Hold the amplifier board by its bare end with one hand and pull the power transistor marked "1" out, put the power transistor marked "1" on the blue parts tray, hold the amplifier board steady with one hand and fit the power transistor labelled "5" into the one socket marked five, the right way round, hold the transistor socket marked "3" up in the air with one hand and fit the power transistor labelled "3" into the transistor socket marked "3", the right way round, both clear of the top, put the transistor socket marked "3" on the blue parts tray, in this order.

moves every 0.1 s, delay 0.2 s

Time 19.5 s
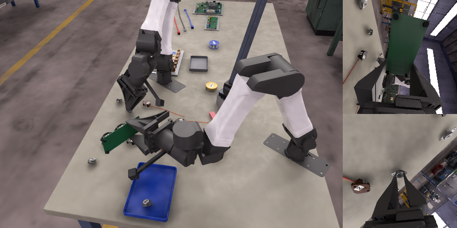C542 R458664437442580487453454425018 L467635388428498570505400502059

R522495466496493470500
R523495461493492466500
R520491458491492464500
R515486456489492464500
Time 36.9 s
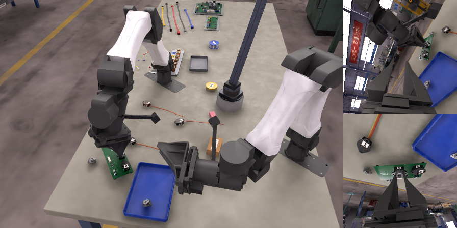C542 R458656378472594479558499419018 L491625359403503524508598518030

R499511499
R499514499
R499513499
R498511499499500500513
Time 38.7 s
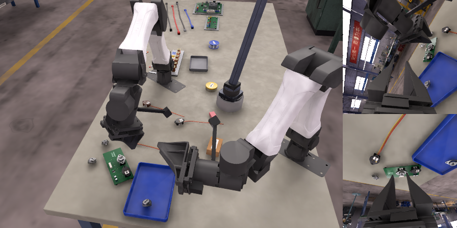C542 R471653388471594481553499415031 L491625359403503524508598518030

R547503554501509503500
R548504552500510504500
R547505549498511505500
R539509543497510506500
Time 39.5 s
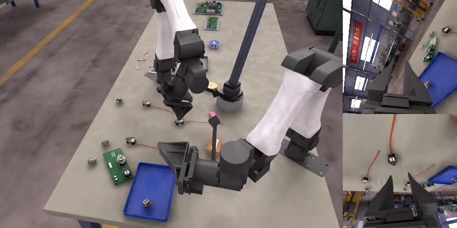C542 R504657421460590486533500405040 L491625359403503524508598518030

R500504501
R500501500
hold
hold
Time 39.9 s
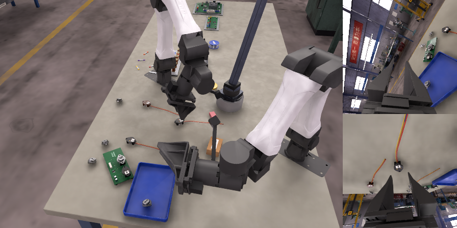C542 R505660423459590486532499405040 L491625359403503524508598518030

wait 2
R499504499
R499507500
R498511500500500499500
R497512500
R498511499
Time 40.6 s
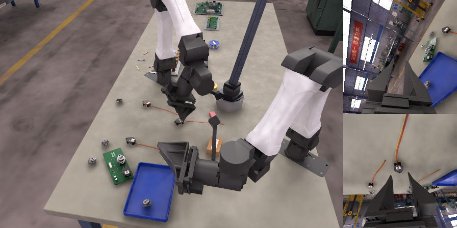C542 R505661423459590486532499405040 L491625359403503524508598518030

R499509499
R499507499
R499505500
hold
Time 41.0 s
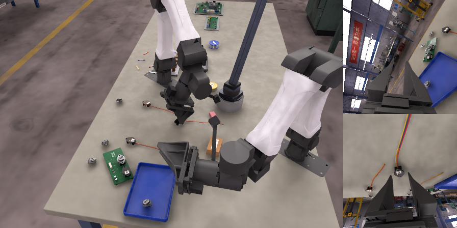C542 R504665423460590486531499405040 L491625359403503524508598518030

hold
hold
R500501500501500499460
hold
R501500500500500500500
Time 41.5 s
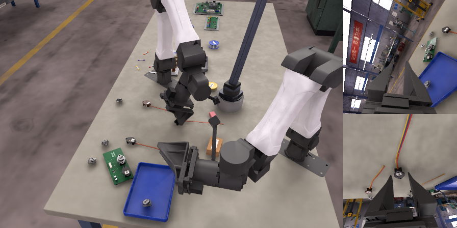C542 R504666423460590486531499405040 L491625359403503524508598518030

hold
hold
hold
R500492500 L505500498
R499483500 L508500497501500499500
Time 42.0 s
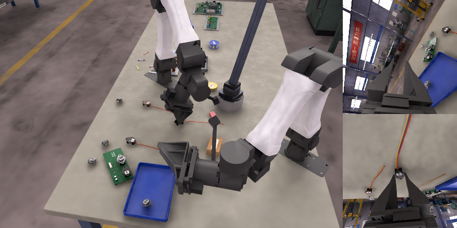C542 R504666423460591486531499405025 L491625359403503524508598518030

R499472500500500499500 L507500498501499499500
R498467499499501496500 L502500499501499499500
R494475493496504488500 L497501501
R490487486492507481500 L494501502
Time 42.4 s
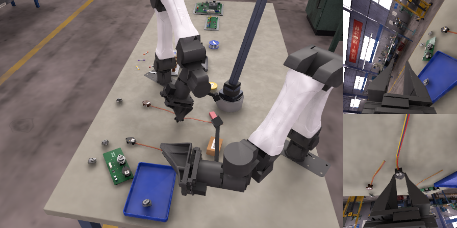C542 R504659423461591486531499405025 L493625359403504524508598519030

R488497476487508474500 L494500502
R488500465482508471500 L497500501
R491495450478506470500
R495487439476504471500
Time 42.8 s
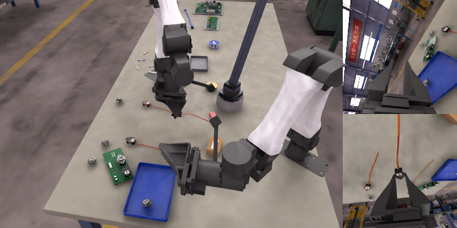C542 R500655416484596477520480404025 L491625359403504524509598519030

R494480433474502472500
R489475434473500474500
R481469438471497475500
R474465445470495477500
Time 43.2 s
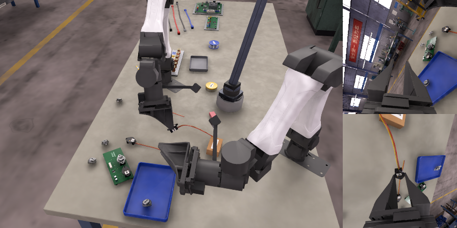C542 R498650393517583447501447415025 L491625359403504524509598519030

R468464454468492480500
R467463462467489484500
R475466466467487489500
R487470468469486494500
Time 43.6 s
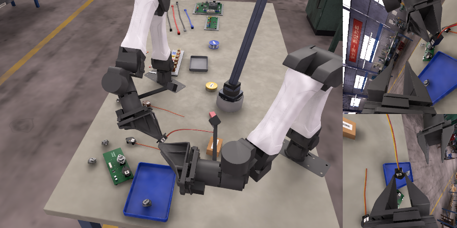C542 R487637373541548422487419443025 L491625359403504524509598519030

R497479476475488497500
R503487484483490499500
R503494492491494499500
hold
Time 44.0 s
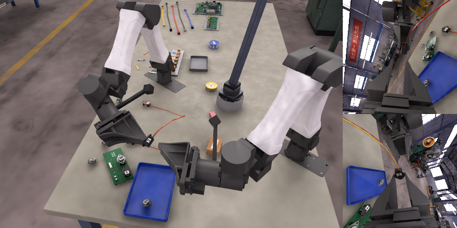C542 R483627363556514419487404474025 L491625359403504524509598519030

hold
hold
R501500500
hold
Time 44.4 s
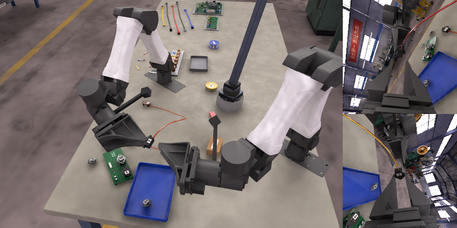C542 R483626361559510420488403479025 L491625359403504524509598519030

hold
hold
hold
L496500501
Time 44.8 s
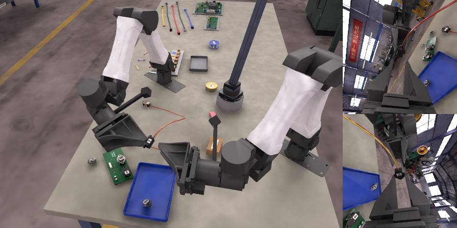C542 R483626361559510420488403479025 L491625359403504524509598519030

L493500504
L490499506
L488498507
L488499506
L490499505
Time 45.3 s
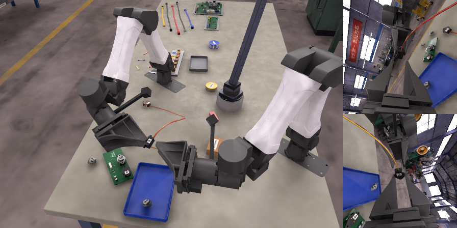C542 R483626361559510420488403479025 L488625361403504524509598519030

L493500503
L495500501
L497501500501500500500
hold
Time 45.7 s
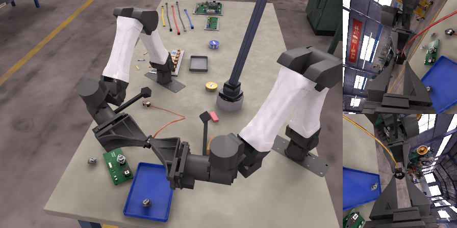C542 R483626361559510420488403479025 L485624363403504524509598519030

hold
hold
L500500500500500500470
hold
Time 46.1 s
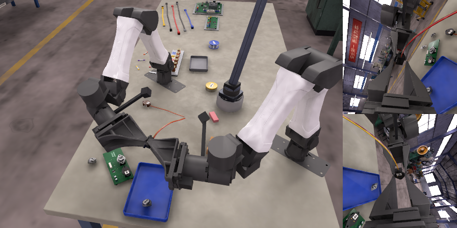C542 R483626361559510420488403479025 L484624363403504524509598520030

hold
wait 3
R501500500500500500511
hold
hold
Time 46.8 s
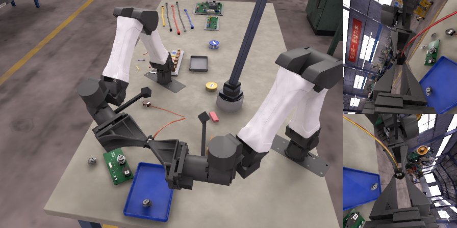C542 R483626361559510420488403479025 L485624362403504524509598520016

hold
R498500501 L502501505
R495500504 L506502513500502500500
R487499509500502502495 L508504525500505501500
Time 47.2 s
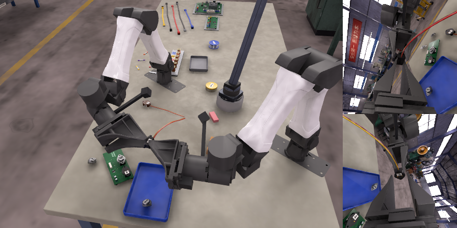C542 R483626361559510420488403479036 L485625363403504524509598520016

R474497516501507504500 L507507539500507501500
R460494523502514506500 L501510552500508500500
R451493529504520509500 L492511559501509500500
R448495536506524511500 L486511562501509500500
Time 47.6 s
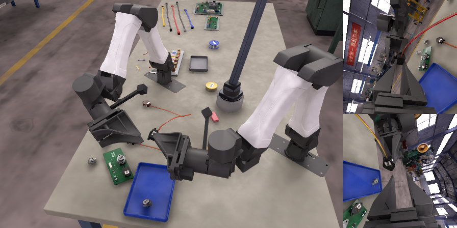C542 R474625367551514415490403478031 L487627376405504531510598520016

R448498543508526513500 L484511565500510500500
R452503549510525513500 L481511562500509500500
R457508554512524513500 L475510556500508500500
R463513558513522513500 L473509547501506500500
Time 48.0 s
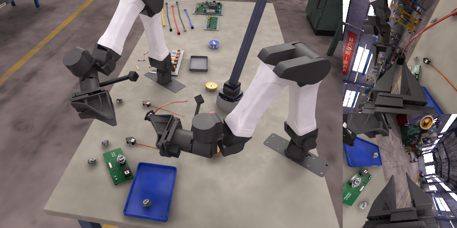C542 R457623380523526406497404473031 L482631397409504541512597519016

R470517560515521512500 L478506535501504500500
R477520563516519511500 L486504523500502500500
R482523565517518510500 L493502511
R488525565517516509500
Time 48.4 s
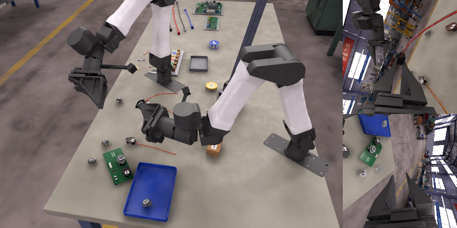C542 R443629404487546412502411454031 L473634414412503548514597518016

R494527565518515508500
R500529565519514507500
R504530564519513505500 L500500500500500500500
R508531563520512504500
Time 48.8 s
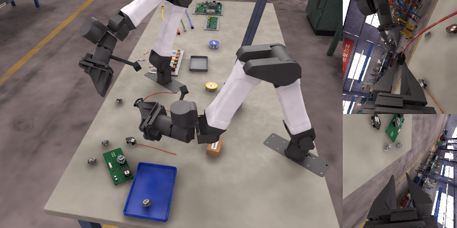C542 R440639429465561429500424434031 L473634415412503548514597518016

R513533562520511503500
R514533555519509502500
R513533543516507500500
R509529528511505500500
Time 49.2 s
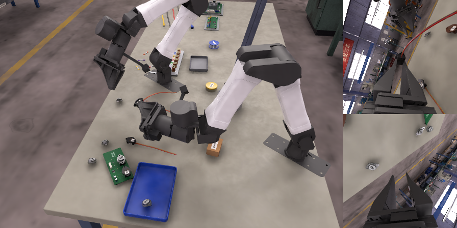C542 R444651451453575453492443418031 L473634415412503548514597518016

R504522513506503500500
R500513503
R499506500
hold
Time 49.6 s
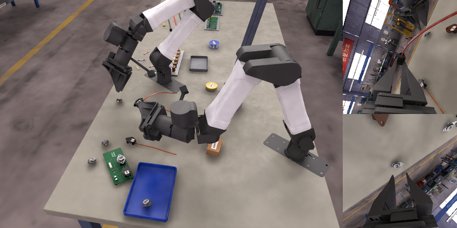C542 R446659458451579463487452413031 L473634415412503548514597518016

hold
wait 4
R499503499
R498506497501500500500
R497510496
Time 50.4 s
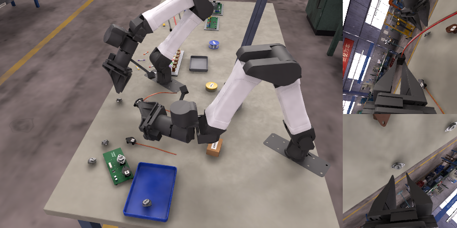C542 R446660458451579463488452413031 L473634415412503548514597518016

R497513495501501500500
R497512495
R498510496
R498507497
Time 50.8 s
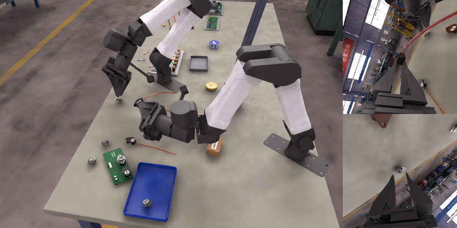C542 R445664457451580464487453413031 L473634415412503548514597518016

R498505497
hold
hold
R500501500500500500469
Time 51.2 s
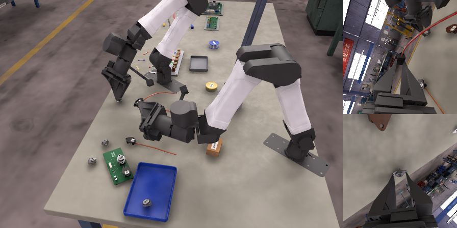C542 R445666455451580464487453413031 L473634415412503548514597518016

hold
hold
R500501501
hold
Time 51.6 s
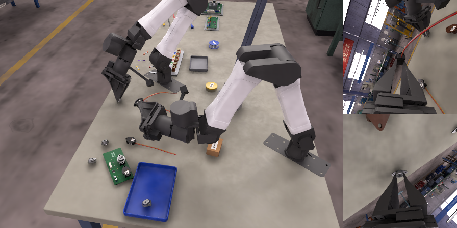C542 R445666455451579464487453413018 L473634415412503548514597518016

hold
R501496501
R502491500501500499500
R506486497500499495500
R511485494498498489500
R519488488497497480500
R527491483497496472500
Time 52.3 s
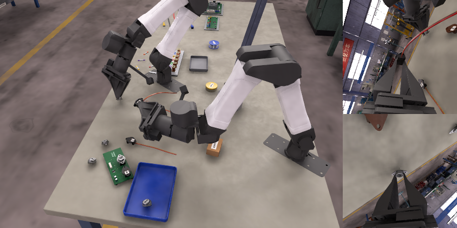C542 R446663455454581464486453413018 L473634415412503548514597518016

R530492482497497468500
R531490481496499465500
R528487481497500465500
R525484481498502465500
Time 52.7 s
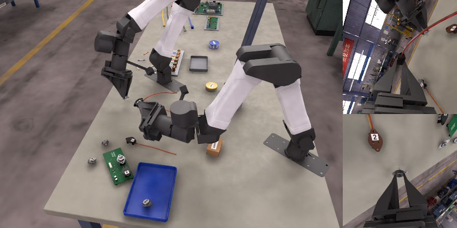C542 R454660450482589459476456414018 L473634415412503548514597518016

R521481481499503465500
R517479480499505465500
R513477478500506465500
R508476477501507465500
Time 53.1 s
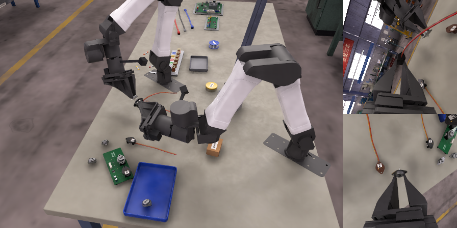C542 R465653441527585455454471416018 L473634415412503548514597518016

R503477476502508466500
R499478475503509466500
R495479474504510467500
R493482474505509470500
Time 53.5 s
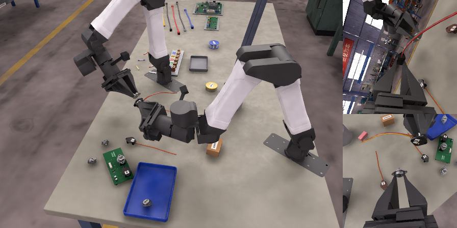C542 R467644433557566452438496421018 L473634415412503548514597518016

R496487476504507477500
R501493480503505485500
R505496486501503492500
R506498491
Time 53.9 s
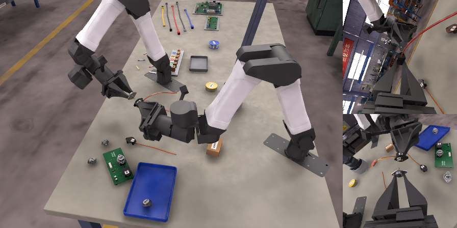C542 R465639424572546448434523429018 L473634415412503548514597518016

R504499495
hold
hold
hold
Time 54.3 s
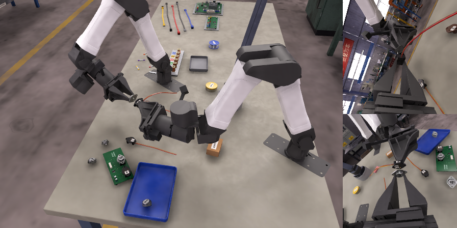C542 R467638420573543447434526430018 L473634415412503548514597518016

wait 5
R501500498500501500500
R502501497500502499500
R503501496
R503501496
hold
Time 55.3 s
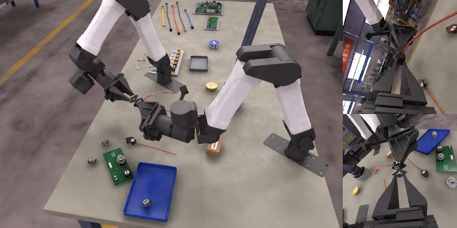C542 R468638420573543446433527431018 L473634415412503548514597518016

R501500499
hold
hold
hold
hold
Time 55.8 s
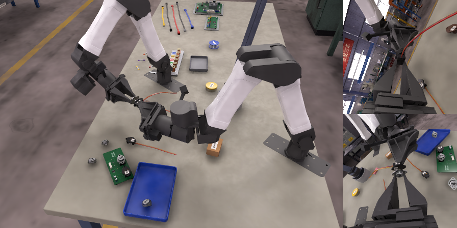C542 R468639419573543446433527431018 L473634415412503548514597518016

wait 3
R501499499
R502499498499501499500
R502499497
R502499497500500499500
R503499496
R504499496
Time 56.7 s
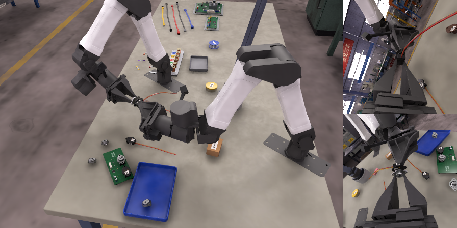C542 R469639419573542446433527431018 L473634415412503548514597518016

hold
R503499498
hold
hold
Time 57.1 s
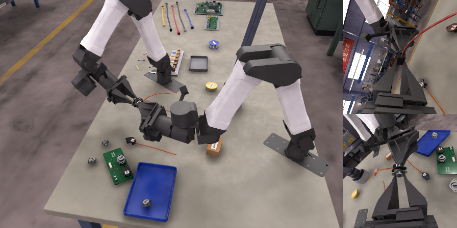C542 R470639418573542446433527431018 L473634415412503548514597518016

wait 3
R503498497499500499500 L500500502
R504497495499500498500 L500499503500501501500
R505496494499500497500 L500498504
R506495495498500497500 L501497506500502501500
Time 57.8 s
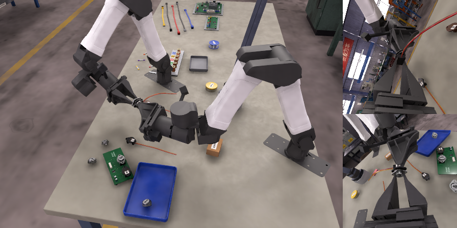C542 R470639417573542446433527431018 L473635415412504548514597518016

R506493495 L501497507500503502500
R506492494497500496500 L501496509
R506492495
R504493496
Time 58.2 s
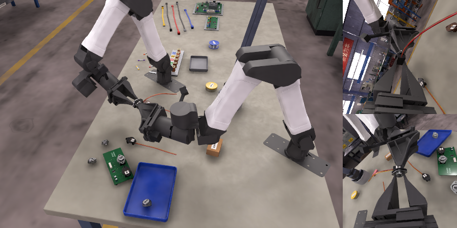C542 R471639416573542446434527430018 L473634415413503549514597518016

R502495498499500498500 L501498503500501501500
R501498499499500499500 L500499500500500500500
R499499500500500500500 L500501498500499500500
R499500500 L500502497
R499501501 L500502497500499500500
R499500500
R501498499 L500500501
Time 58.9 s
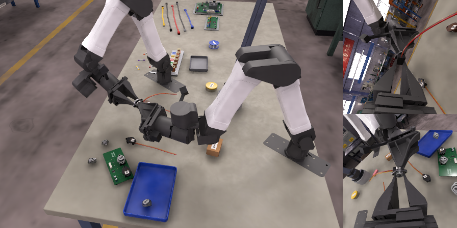C542 R471639416573542447434527431018 L473635414412503548513597518016

R501497499499501499500 L500499502500501500500
hold
hold
hold
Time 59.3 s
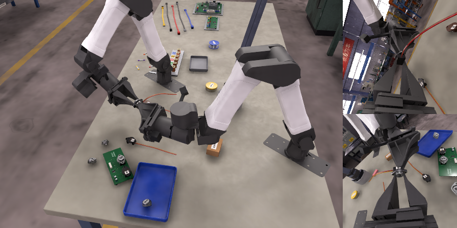C542 R471639416573542446433527431018 L473635415412503548514597518016

L500500500500500500520
hold
hold
hold
R499498501 L502499499
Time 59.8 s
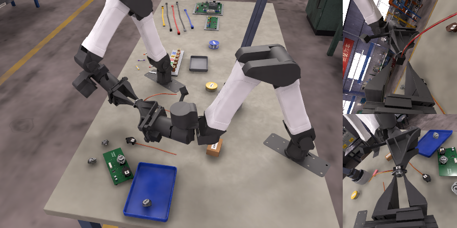C542 R471639416573542446433527431018 L473635415412503548514597518036

R496498504499499500500 L506498496
R494499505498496502500 L511498490
R492500504495493507500 L514499480500498501500
R495502500490488512500 L513499466500495501539
R499503493486482517500 L509499452500491501500
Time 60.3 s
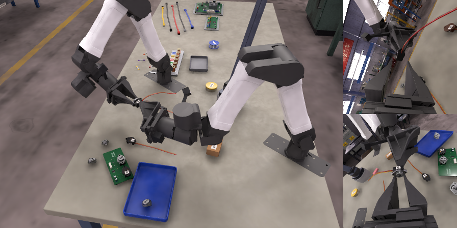C542 R469639418574543448436523427018 L476634411412503547513597518036

R502505488483478520500 L506499441500488500500
R504506486482476520500 L505499436500486500500
R505507486482476520500 L507499434500484500500
R504508485482475520500 L509499433500484500500
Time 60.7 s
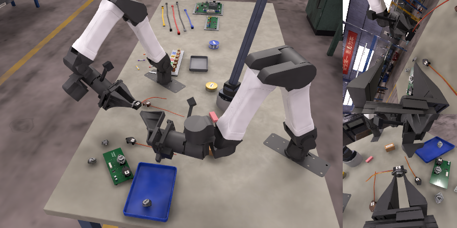C542 R469641414575552458455493411018 L478634390406503534511597520075

R504509484481475520500 L512499434500484500500
R504510484481475519500 L516499434500484500500
R503510483481474518500 L520499434500484500500
R503511482481474518500 L524499435499484501500
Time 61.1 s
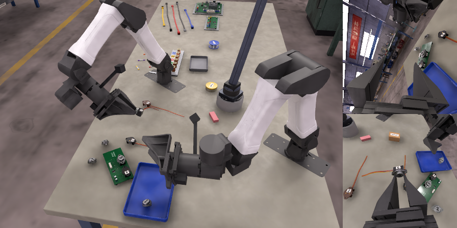C542 R471644408571562468491463408018 L482634365401504514507597522075

R503511481481473518500 L528499437499484501500
R503511481482473517500 L532498439500484500500
R503510480482473517500 L534498442500484500500
R503510478482473516500 L536499445500484500500
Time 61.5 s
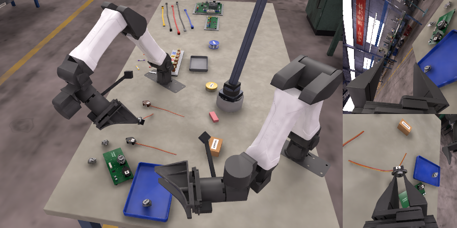C542 R472648401565572476532445423018 L492634341400503493502597522075

R503510477481472516500 L533499454500486500500
R504509476481472516500 L527499466500490500500
R505508474482472516500 L518499480500494501500
R505507472482472516500 L509499491
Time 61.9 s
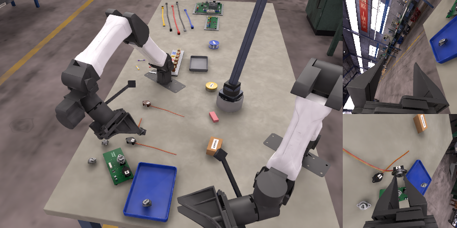C542 R473652393557580479567441456018 L504634323403504475498598522075

R506507471483471515500 L503499497
R508505471483471515500
R509505471483471515500 L500499500500500500500
R510503470483471515500
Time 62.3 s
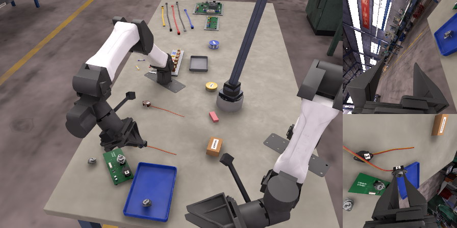C542 R475654382547586480587451498018 L506634321404503473497598522075

R512502469483471515500
R514500468483471515500
R516499468483471515500
R517499468484472515500
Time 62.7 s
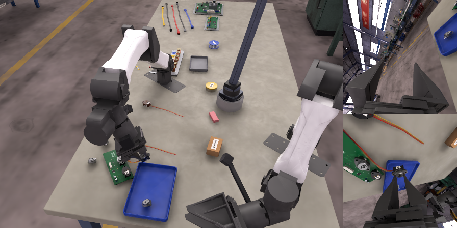C542 R479655370538589476588474540018 L506634321404503472497597522075

R516504473486477513500
R512512480490483510500
R507519488494490506500
R503520494497495503500
